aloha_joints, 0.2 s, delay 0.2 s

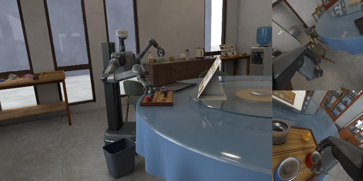R joints -9 60 20 100 39 -75 39, 473 -640 829, 0 0 -100, 74 -67 0, 51, tips 17 13 124, 27 80 125, 6 80 125, -13 40 63. L joints -17 68 60 117 80 -100 10, 375 554 1046, -1 0 -100, -99 -11 1, 22, tips 17 -28 123, 25 -66 125, 6 -66 124, -13 -40 67. Torso joints 525. Base. Camera 820 -2041 1212, -29 93 -23, 96 29 -7
[-0.300, 1.192, 1.047, 2.050, 1.404, -1.749, 0.174, 0.23, 0.017, -0.028, 0.123, 0.025, -0.066, 0.125, 0.006, -0.066, 0.124, -0.013, -0.040, 0.067, -0.161, 1.052, 0.352, 1.750, 0.686, -1.302, 0.682, 0.53, 0.017, 0.013, 0.124, 0.027, 0.080, 0.125, 0.006, 0.080, 0.125, -0.013, 0.040, 0.063, 0.525, 0.000, 0.000, 0.000]

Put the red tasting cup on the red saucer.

[-0.299, 1.195, 1.050, 2.049, 1.406, -1.752, 0.175, 0.23, 0.017, -0.028, 0.123, 0.025, -0.066, 0.125, 0.006, -0.067, 0.124, -0.013, -0.040, 0.067, -0.237, 1.083, 0.524, 1.829, 0.773, -1.405, 0.667, 0.82, 0.017, -0.002, 0.124, 0.028, 0.096, 0.125, 0.006, 0.096, 0.125, -0.013, 0.040, 0.066, 0.524, 0.000, 0.000, 0.000]
